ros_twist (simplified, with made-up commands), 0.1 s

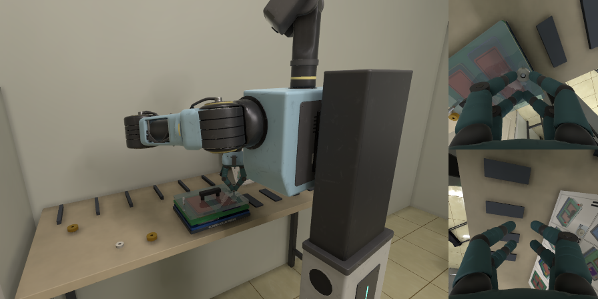R 358 -182 922, 0 0 -100, 100 5 0, 22, tips 18 -19 131, 19 19 131, -19 19 131, -19 -19 131. L 311 16 896, 0 0 -100, -61 -80 0, 16, tips 19 16 131, 19 -17 131, -19 -7 131, -19 6 131. Base. Camera -348 529 1267, 78 -56 -27, -59 -81 -1

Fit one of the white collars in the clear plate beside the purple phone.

right_twist: {linear: {x: 0.000, y: 0.000, z: 0.000}, angular: {x: 0.00, y: 0.00, z: 0.00}}
right_gripper: {position: 0.022}
right_thumb: {thumb_x: 0.000, thumb_y: 0.000, thumb_z: 0.000}
right_index: {index_x: 0.000, index_y: 0.000, index_z: 0.000}
right_middle: {middle_x: 0.000, middle_y: 0.000, middle_z: 0.000}
right_ring: {ring_x: 0.000, ring_y: 0.000, ring_z: 0.000}
left_twist: {linear: {x: -0.004, y: 0.003, z: -0.039}, angular: {x: 0.00, y: 0.00, z: 0.00}}
left_gripper: {position: 0.002}
left_thumb: {thumb_x: 0.000, thumb_y: 0.000, thumb_z: 0.000}
left_index: {index_x: 0.000, index_y: 0.000, index_z: 0.000}
left_middle: {middle_x: 0.000, middle_y: 0.000, middle_z: 0.000}
left_ring: {ring_x: 0.000, ring_y: 0.000, ring_z: 0.000}
cmd_vel: {linear: {x: 0.000, y: 0.000}, angular: {z: 0.00}}
